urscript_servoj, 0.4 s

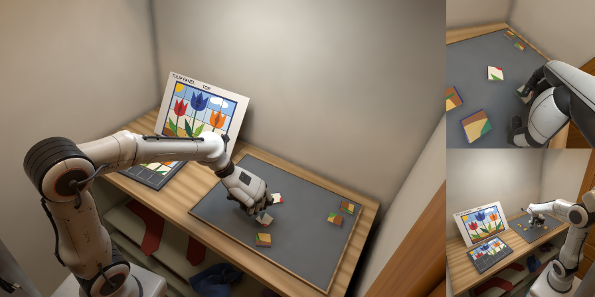R joints 22 -6 124 -57 55 79, 476 -272 50, 14 2 -99, 5 -100 -1, 30, tips 23 31 157, 23 102 158, 9 62 105, -14 57 94, -31 55 85. Torso joints 357. Base. Camera -213 -435 858, 73 28 -62, 39 -92 4
servoj([0.3875, -0.1093, 2.1663, -0.9906, 0.9576, 1.3750])
rq_move(199)
set_thumb([0.023, 0.031, 0.157])
set_index([0.023, 0.102, 0.158])
set_middle([0.009, 0.062, 0.105])
set_ring([-0.014, 0.057, 0.094])
set_little([-0.031, 0.055, 0.085])
set_torso([0.357])
set_base([0.000, 0.000, 0.0000])

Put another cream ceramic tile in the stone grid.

servoj([0.4367, 0.0650, 1.9918, -1.0829, 1.2017, 1.5540])
set_index([0.023, 0.103, 0.159])
set_middle([0.009, 0.062, 0.104])
set_little([-0.030, 0.056, 0.085])
